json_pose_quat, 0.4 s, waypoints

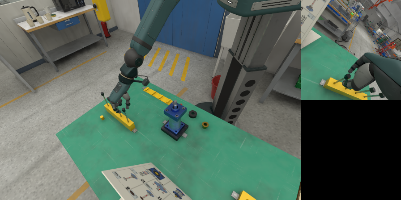R 674 393 157, 0 0 -100, 85 52 0, 14, tips 15 26 125, 15 67 125, 7 44 74. Base. Camera 514 822 645, 5 -69 -72, -99 4 -11
{"arm": {"position": [0.674, 0.393, 0.157], "rotation": [0.002, -0.490, -0.871, 0.001], "gripper": 0.014, "thumb": [0.015, 0.026, 0.125], "index": [0.015, 0.067, 0.125], "middle": [0.007, 0.044, 0.074]}, "base": [0.000, 0.000, 0.000]}

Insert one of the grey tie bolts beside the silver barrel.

{"arm": {"position": [0.674, 0.393, 0.156], "rotation": [0.004, -0.490, -0.872, 0.000], "gripper": 0.005, "thumb": [0.015, 0.033, 0.125], "index": [0.015, 0.062, 0.125]}}
